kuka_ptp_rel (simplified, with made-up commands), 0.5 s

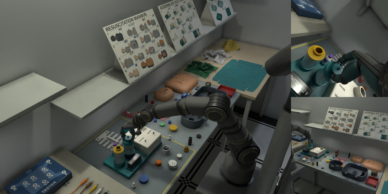R joints -46 27 -34 98 19 22 0, 566 157 144, 2 2 -100, 100 9 2, 28, tips 13 19 104, 20 60 105, 6 60 105. Torso joints 515. Base. Camera -68 885 1018, 49 -68 -55, -81 -58 0

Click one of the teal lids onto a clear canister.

PTP_REL {A1 -0.26, A2 -0.42, A3 -0.31, A4 -0.08, A5 -0.40, A6 0.48, A7 0.27}
GRIP(13.8)
SET_middle({middle_x -0.7, middle_y -1.4, middle_z 0.3})
